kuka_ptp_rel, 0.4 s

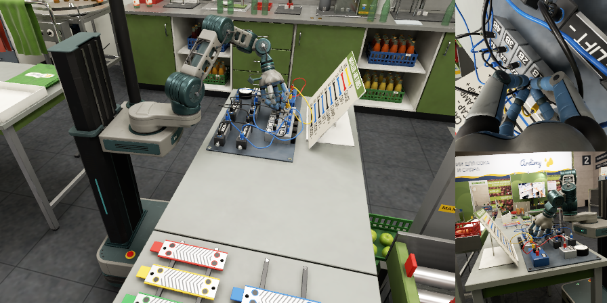R joints -3 -57 41 85 62 54 -71, 573 218 925, 32 -48 -82, 25 88 -41, 12, tips 0 -19 156, 12 0 153, 0 11 153, -18 0 156. Torso joints 566. Base. Camera 563 -1046 1584, -13 80 -59, 99 16 -1

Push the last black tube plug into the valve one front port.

PTP_REL {A1 0.21, A2 -0.22, A3 0.34, A4 0.08, A5 -0.51, A6 -0.19, A7 0.64}
GRIP(0.0)
SET_thumb({thumb_x 0.0, thumb_y 14.7, thumb_z -9.2})
SET_index({index_x -19.9, index_y 0.0, index_z -13.8})
SET_middle({middle_x 0.0, middle_y -20.1, middle_z -13.7})
SET_ring({ring_x 20.9, ring_y 0.0, ring_z -14.9})
